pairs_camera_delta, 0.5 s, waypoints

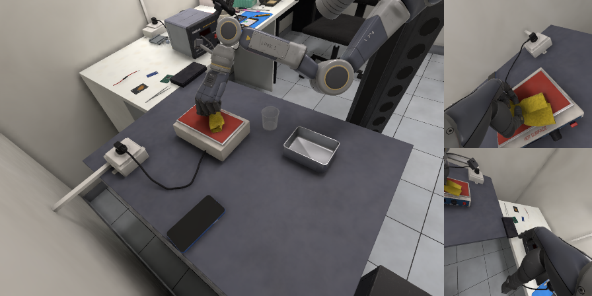R 87 -541 851, 13 64 76, -99 16 3, 96, tips 15 -12 123, 21 106 124, 4 106 125, -13 107 122, -28 104 102. L -33 -111 728, 14 63 77, 62 -66 42, 0, tips 18 -39 106, 19 -55 107, 6 -45 63, -10 -43 56, -22 -42 51. Camera 570, -13 -64 -76

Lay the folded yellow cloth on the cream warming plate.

R: position x=+0 y=+0 z=+0 rotation rx=-0.1 ry=+0.0 rz=+0.0 | L: position x=-10 y=+22 z=+4 rotation rx=-0.1 ry=-0.1 rz=+0.1 thumb thumb_x=+0 thumb_y=-5 thumb_z=-3 index index_x=+1 index_y=+5 index_z=-2 middle middle_x=+0 middle_y=+1 middle_z=+1 ring ring_x=+0 ring_y=+0 ring_z=+0 little little_x=+0 little_y=+0 little_z=+0
